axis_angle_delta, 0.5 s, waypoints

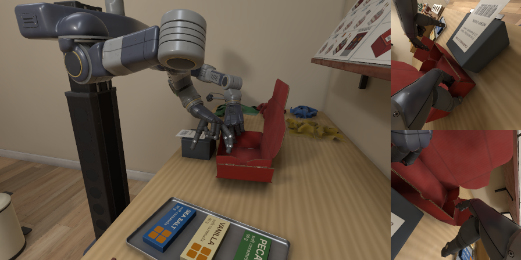R 392 -101 91, 4 -41 -91, 100 -5 7, 96, tips 15 -13 123, 24 106 124, 6 106 125, -10 40 66, -21 39 60. L 442 119 38, 24 11 -96, 2 99 12, 8, tips 16 -34 124, 23 -58 125, 6 -58 124, -10 -41 58, -22 -40 55. Base. Camera 525 -714 378, -27 90 -34, 96 28 -1

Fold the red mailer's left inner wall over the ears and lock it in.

right position: 0.2 0.0 -2.3; rotation: -0.02 0.06 1.00 1.0; thumb: 0.0 0.0 0.0; index: 0.0 -0.1 0.0; middle: 0.0 0.0 0.0; ring: 0.0 0.0 0.0; little: 0.0 0.0 0.0
left position: -0.1 0.0 -0.4; rotation: 0.07 0.98 -0.16 0.5; gripper: 0.4; thumb: 0.0 -0.4 -0.1; index: 0.0 0.2 -0.1; middle: 0.0 0.0 0.0; ring: 0.0 0.0 0.3; little: 0.1 0.0 -0.1
base: 0.0 0.0 0.0
